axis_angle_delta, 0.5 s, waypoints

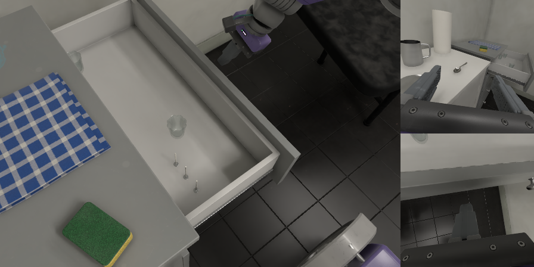R 97 -770 91, 37 -27 -89, 0 -96 29, 0. L 364 49 253, 51 -86 -7, -86 -51 -5, 94. Camera 502 -364 725, -31 -37 -87, -80 60 3

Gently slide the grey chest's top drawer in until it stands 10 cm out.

right position: 3.3 0.1 0.0; rotation: 0.55 -0.81 -0.19 0.4; gripper: 0.0
left position: 0.0 0.0 0.0
